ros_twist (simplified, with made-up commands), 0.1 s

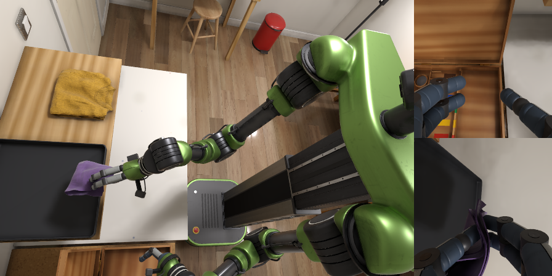R 663 46 1287, 91 28 -30, 26 16 95, 0, tips 0 -9 146, 12 7 147, -12 8 147. L 518 289 1119, 64 2 -77, -5 -100 -7, 40, tips 0 29 145, 12 -28 146, -12 -28 147. Base. Camera 535 216 2041, -24 -40 -89, -97 3 25

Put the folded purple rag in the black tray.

right_twist: {linear: {x: 0.150, y: -0.003, z: 0.004}, angular: {x: -0.04, y: 0.16, z: -0.01}}
right_gripper: {position: 0.000}
right_thumb: {thumb_x: 0.000, thumb_y: 0.000, thumb_z: 0.000}
right_index: {index_x: 0.000, index_y: 0.000, index_z: 0.000}
right_middle: {middle_x: 0.000, middle_y: 0.000, middle_z: 0.000}
left_twist: {linear: {x: 0.000, y: 0.000, z: 0.000}, angular: {x: 0.00, y: 0.00, z: 0.00}}
left_gripper: {position: 0.040}
left_thumb: {thumb_x: 0.000, thumb_y: 0.000, thumb_z: 0.000}
left_index: {index_x: 0.000, index_y: 0.000, index_z: 0.000}
left_middle: {middle_x: 0.000, middle_y: 0.000, middle_z: 0.000}
cmd_vel: {linear: {x: 0.000, y: 0.000}, angular: {z: 0.00}}
